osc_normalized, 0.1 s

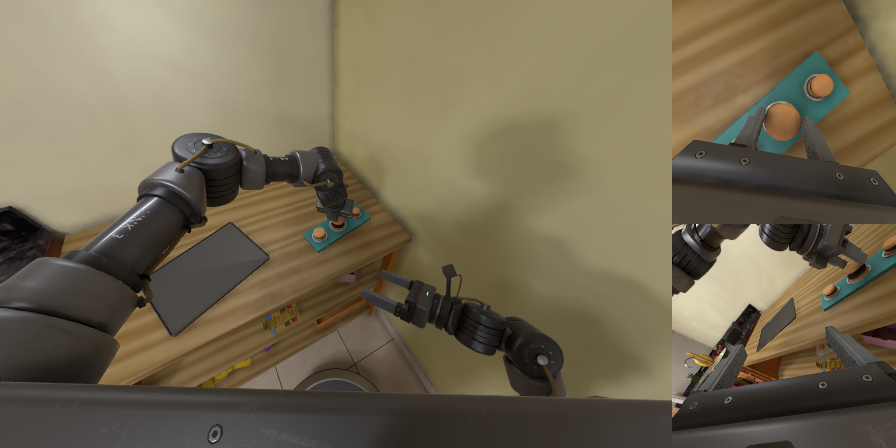R 353 -90 156, 48 86 -17, 66 -48 -57, 110. L 648 6 60, 39 -9 -91, -24 -97 0, 51. Base. Camera 127 1 648, 64 1 -77, 2 -100 0

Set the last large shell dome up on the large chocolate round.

[0.000, 0.000, 0.000, 0.000, 0.000, 0.000, -1.00, 0.000, -0.004, -0.026, 0.000, 0.000, 0.000, 0.09, 0.000, 0.000, 0.000]
